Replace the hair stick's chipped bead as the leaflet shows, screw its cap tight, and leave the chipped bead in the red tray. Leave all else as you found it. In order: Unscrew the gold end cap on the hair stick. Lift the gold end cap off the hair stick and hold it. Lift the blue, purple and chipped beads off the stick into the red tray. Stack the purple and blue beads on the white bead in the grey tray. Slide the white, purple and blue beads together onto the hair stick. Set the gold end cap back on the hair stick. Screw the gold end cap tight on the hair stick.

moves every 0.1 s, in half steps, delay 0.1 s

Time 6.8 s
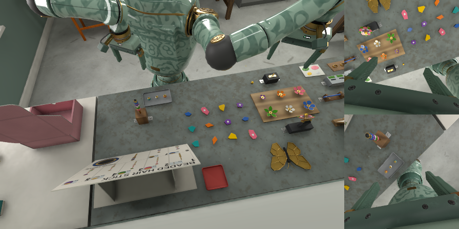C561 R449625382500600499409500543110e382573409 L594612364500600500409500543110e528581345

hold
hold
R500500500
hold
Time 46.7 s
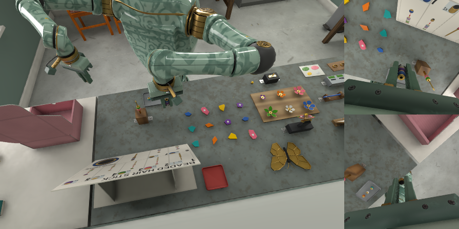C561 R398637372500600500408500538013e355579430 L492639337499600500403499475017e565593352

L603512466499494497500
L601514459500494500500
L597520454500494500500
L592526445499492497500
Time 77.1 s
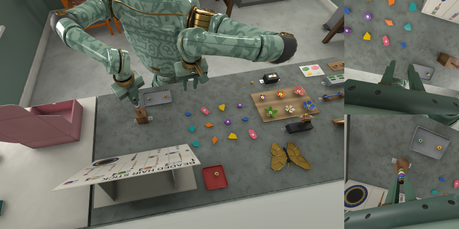C561 R451644348500600500588500547012e397588396 L509638358500600499401500483030e580596363

R499498502500618500500
R499498502501618498500
R499498502501618498500
R501498503502616501500
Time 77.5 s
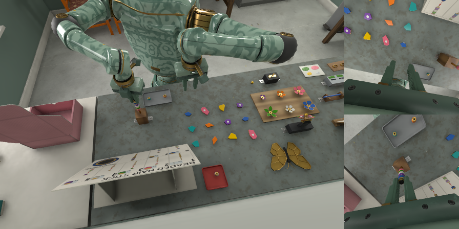C561 R450644348500600499596499471012e396590396 L509638358500600499401500483030e580596363

R502498501502616501500e499520497
R502500501502618501500
R499500502500618500500
R501500503500616500500
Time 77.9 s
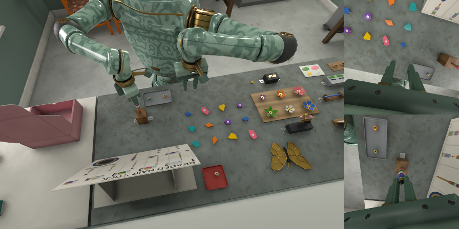C561 R451644348500600500538500407012e396594395 L509638358500600499401500483030e580596363

R502500501500616500500
R502498501503618499500
R500498500501618498500
R499498502500610500510e499526497
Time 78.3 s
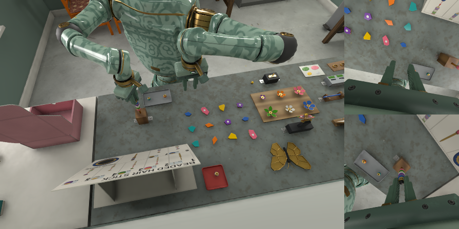C561 R451644348500600500442500418012e396598394 L509638358500600499401500483030e580596363

R499500502500536500509
R502500501500444500500
R500500500500396500500
R499498502500384500500
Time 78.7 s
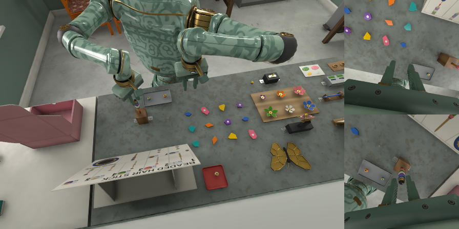C561 R451644348500600500459500409021e396598394 L509638358500600499401500483030e580596363

R499498502498382499500
R499498502498382499500
R500500500500382500500
R502498501500382500500
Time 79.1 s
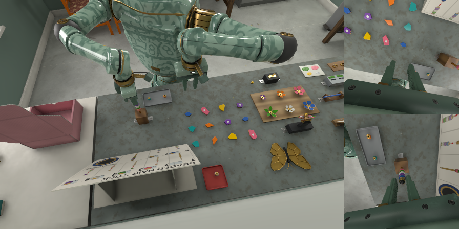C561 R451644348500600500546500411021e396593395 L509638358500600499401500483030e580596363

R501498503498384499500
R499498502498384499500
R500500500498382499500
R500500500498382499500
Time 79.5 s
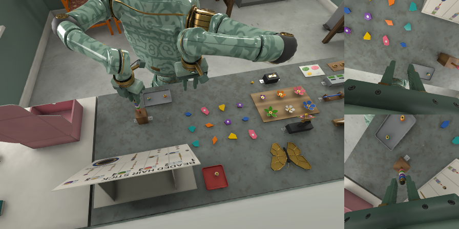C561 R451644348500600500598500480021e396590396 L509638358500600499401500483030e580596363

R499498502500382500500e502494501
R499498502500384500500
R502500501498384499500
R500498500498382499500
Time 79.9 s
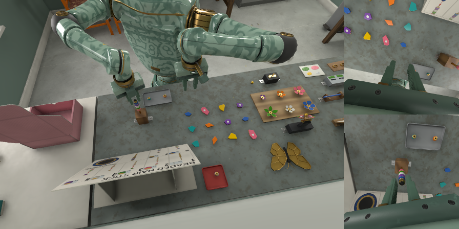C561 R451644348500600500578500563021e397588396 L509638358500600499401500483030e580596363

R499498502500382500500
R499498502500382500500
R500500500498384499500
R502500501498384499500
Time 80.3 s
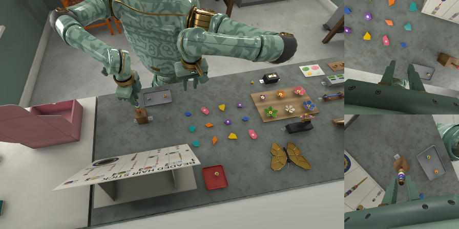C561 R451644348500600500499500600021e397585397 L509638358500600499401500483030e580596363

R499498502500382500500
R499498502500382500500
R500500500498384499500
R500500500500384500500
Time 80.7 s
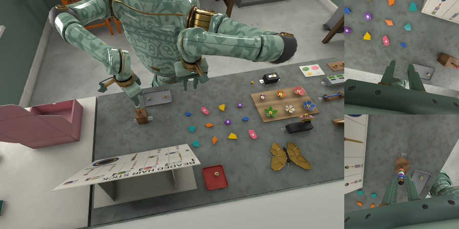C561 R451644348500600499429500571021e398584397 L509638358500600499401500483030e580596363

R500498500500382500500
R501498503500386500500
R501500503500422500500
R499500502500468500500
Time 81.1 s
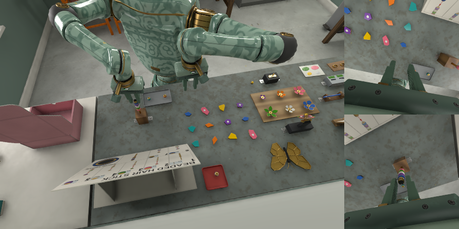C561 R451644348500600500400500494021e399582398 L509638358500600499401500483030e580596363

hold
hold
R500498500500550500486
R500498500500600500500e496508499
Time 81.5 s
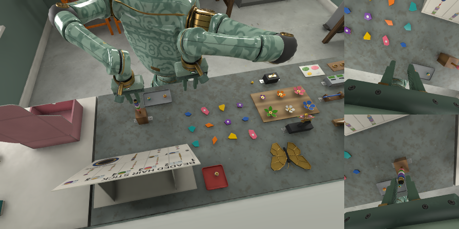C561 R451644348500600500400500492019e399582398 L509638358500600499401500483030e580596363

R500498500500618500500
R500498500500618500500
R499498502500618500495
R499498502500618500500
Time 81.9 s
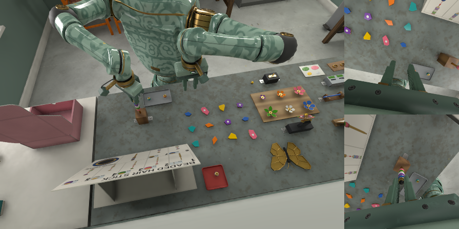C561 R451644348500600500439500579012e398584397 L509638358500600499401500483030e580596363

R499498502500616500500
R500498500502616501500e497516497
R502498501502618501500
R501500503500618500500
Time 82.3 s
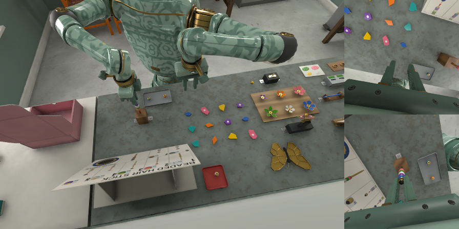C561 R451644348500600500512500599012e397586397 L509638358500600499401500483030e580596363

R499500502500618500500
R499498502501618498500
R499498502502618501500
R501498503502616501500
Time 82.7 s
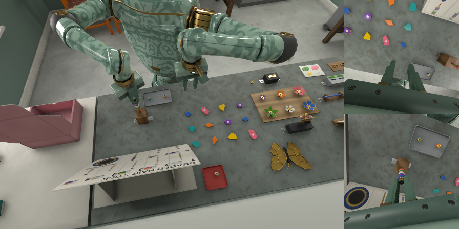C561 R451644348500600500590500543012e397588396 L509638358500600499401500483030e580596363

R501498503500616500500
R501498503500618500500
R500498500502618501500
R500500500502616501500e500520496
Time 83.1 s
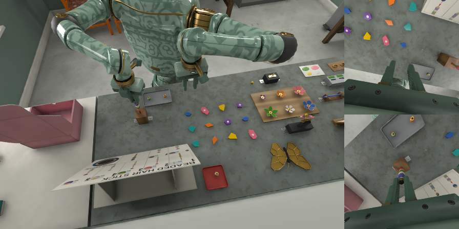C561 R451644348500600500590500457012e396590396 L509638358500600499401500483030e580596363

R501500503500616500500
R501500503500618500500
R499498502501618498500
R502498501501616498500
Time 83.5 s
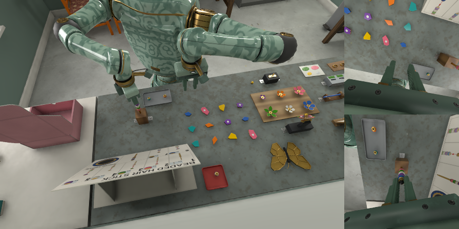C561 R450644348500600499523499403012e396595395 L509638358500600499401500483030e580596363

R502498501502618501500
R502498501502618501500
R499498502500618500500
R499498502501600498510e496526499
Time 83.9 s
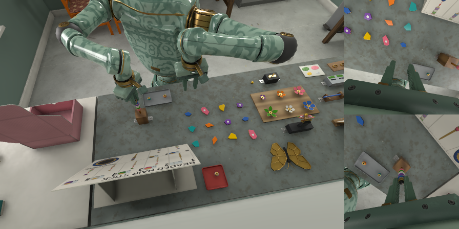C561 R451644348500600500448499415012e396597394 L509638358500600499401500483030e580596363

R500500500501518498509
R502500501500430500500
R501500503500390500500
R499498502498382499500
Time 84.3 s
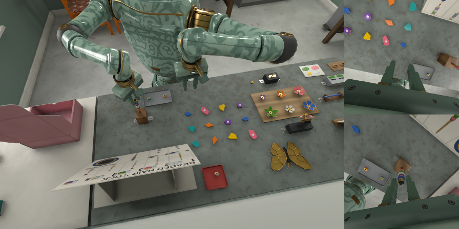C561 R451644348500600500463500407021e396597394 L509638358500600499401500483030e580596363

R497498501498382499500
R499498502500382500500
R502500501500382500500
R502500501498382499500
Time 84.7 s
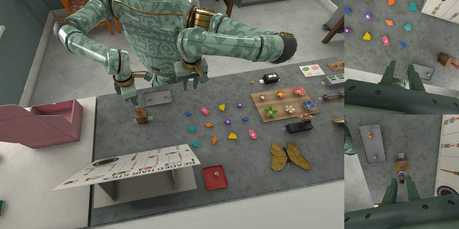C561 R451644348500600500550500413021e396593395 L509638358500600499401500483030e580596363

R500498500498384499500
R499498502498384499500
R499500502498384499500
R499498502498382499500e499492502
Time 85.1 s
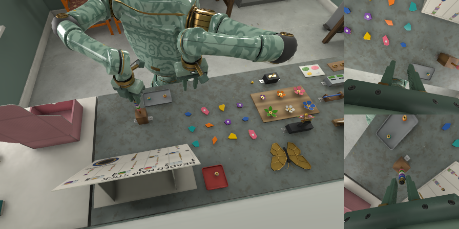C561 R451644348500600500599500484021e396589396 L509638358500600499401500483030e580596363

R500498500498382499500
R502498501498384499500
R502500501500384500500
R499500502500382500500
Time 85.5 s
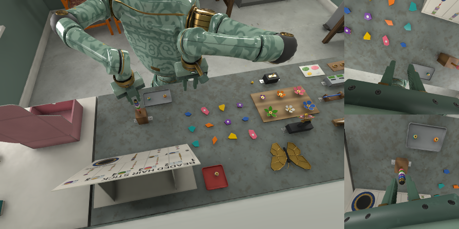C561 R451644348500600500575500567021e397587396 L509638358500600499401500483030e580596363

R499498502498382499500
R499498502498384499500
R499500502500384500500
R500500500500382500500
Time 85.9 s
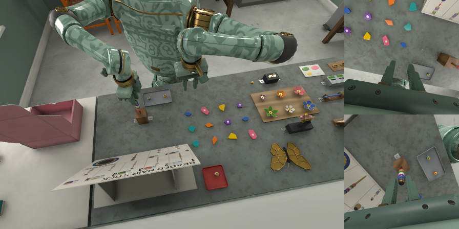C561 R451644348500600500506500600021e397585397 L509638358500600499401500483030e580596363

R500498500498382499500
R500498500498382499500
R499498502500384500500
R500500500500384500500
